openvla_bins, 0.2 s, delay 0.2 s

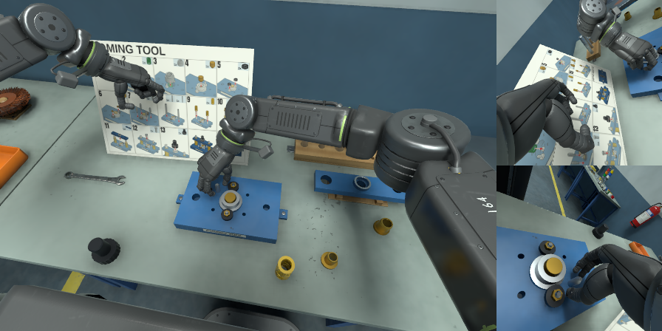R -74 51 578, 0 59 80, -80 48 -35, 26, tips 13 20 105, 20 59 105, 5 59 106, -9 34 52, -18 32 47. L -239 -137 544, 0 60 80, -92 31 -23, 26, tips 13 -13 91, 13 -66 92, 6 -37 63, -9 -34 56, -18 -33 50. Base. Head 9 53. Camera 547, 0 -60 -80

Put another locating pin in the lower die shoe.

128 124 123 128 128 128 84 128 128 128 128 128 128 128 128 128 128 128 129 128 128 128 128 128 128 128 128 128 83 128 128 128 128 128 128 128 128 128 128 128 128 128 128 128 128 128 128 128 128
